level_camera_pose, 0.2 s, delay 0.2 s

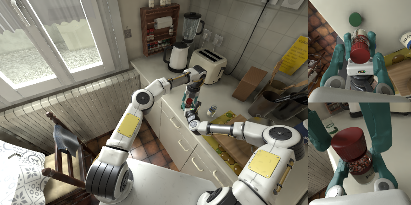R 213 624 517, -4 21 98, 100 0 4, 37. L 212 568 507, 0 100 0, 96 0 -28, 54. Camera 694, 0 76 65, 100 0 0
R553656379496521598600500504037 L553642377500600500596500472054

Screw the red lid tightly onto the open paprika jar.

R555653379496521598600500504028 L552631377500600500598500520054
